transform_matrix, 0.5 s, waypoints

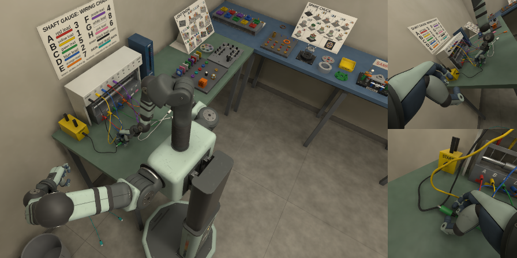R 496 -40 866, 2 53 -85, 100 -5 -1, 14, tips 14 21 91, 14 58 91, 5 37 62, -8 33 56. L 394 302 1102, 5 -41 -91, -67 66 -34, 14, tips 14 -21 90, 14 -58 91, 6 -37 62, -8 -34 55. Base. Camera -255 452 2106, 31 -54 -79, -81 -59 8
right matrix: 0.048 0.999 0.017 0.496 0.845 -0.050 0.533 -0.040 0.533 -0.011 -0.846 0.866; gripper: 0.014; thumb: 0.014 0.021 0.091; index: 0.014 0.058 0.091; middle: 0.005 0.037 0.062; ring: -0.008 0.033 0.056
left matrix: -0.743 -0.668 0.046 0.394 -0.623 0.664 -0.414 0.302 0.246 -0.336 -0.909 1.102; gripper: 0.014; thumb: 0.014 -0.021 0.090; index: 0.014 -0.058 0.091; middle: 0.006 -0.037 0.062; ring: -0.008 -0.034 0.055
base: 0.000 0.000 0.000

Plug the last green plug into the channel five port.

right matrix: 0.073 0.997 0.041 0.489 0.809 -0.083 0.581 -0.062 0.583 -0.009 -0.813 0.891; index: 0.014 0.059 0.091
left matrix: -0.743 -0.668 0.046 0.393 -0.623 0.664 -0.413 0.302 0.245 -0.336 -0.909 1.102; gripper: 0.013; middle: 0.006 -0.036 0.062; ring: -0.009 -0.034 0.056
